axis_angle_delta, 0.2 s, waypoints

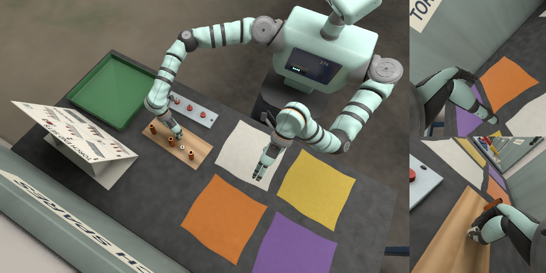R 507 -401 38, -1 0 -100, 35 94 0, 9, tips 13 29 104, 17 50 105, 3 51 106. L 552 -19 267, 0 0 -100, -100 0 0, 81, tips 13 10 103, 18 -89 104, 3 -89 105. Base. Camera 874 -79 1028, -38 -19 -91, -47 88 2

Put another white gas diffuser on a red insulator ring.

right position: 0.0 0.1 2.4; gripper: 0.0; thumb: 0.0 0.7 -0.2; index: -0.1 -0.4 -0.2; middle: 0.1 -0.3 -0.2
left position: 0.0 0.0 0.0; rotation: -0.74 -0.67 0.01 0.1
